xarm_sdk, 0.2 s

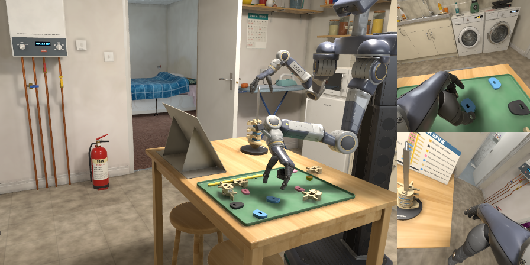R 352 -422 1038, 0 0 -100, 100 0 0, 96, tips 15 -12 123, 21 106 124, 4 106 125, -13 107 122, -28 104 102. L 493 416 813, 37 30 -88, 61 -79 -1, 41, tips 15 -9 125, 15 -84 125, 6 -44 74, -10 -40 66, -21 -39 60. Base. Camera 822 1497 1275, -5 -97 -25, -100 5 1
right.set_servo_cartesian([351.8, -421.8, 1038.3, -179.9, 0.0, 90.0])
right.set_gripper_position(850)
right.move_thumb(15.0, -12.0, 123.1)
right.move_index(21.1, 105.6, 124.2)
right.move_middle(4.0, 106.3, 125.3)
right.move_ring(-12.5, 106.7, 121.6)
right.move_little(-28.1, 104.4, 102.2)
left.set_servo_cartesian([492.8, 415.9, 813.1, -179.2, -28.3, 37.0])
left.set_gripper_position(359)
left.move_thumb(14.9, -8.6, 124.6)
left.move_index(15.4, -84.4, 125.5)
left.move_middle(6.4, -44.0, 74.4)
left.move_ring(-9.8, -40.2, 65.9)
left.move_little(-20.9, -39.4, 59.7)
base.move(0.0, 0.0, 0.0)

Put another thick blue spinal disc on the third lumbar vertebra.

right.set_servo_cartesian([351.6, -421.6, 1038.4, -179.9, 0.0, 90.0])
left.set_servo_cartesian([493.0, 415.0, 806.7, -179.9, -28.2, 45.3])
left.move_thumb(14.9, -8.8, 124.6)
left.move_index(15.4, -84.6, 125.5)
left.move_middle(6.4, -44.0, 74.5)
left.move_ring(-9.8, -40.1, 65.9)
left.move_little(-20.6, -39.4, 59.8)
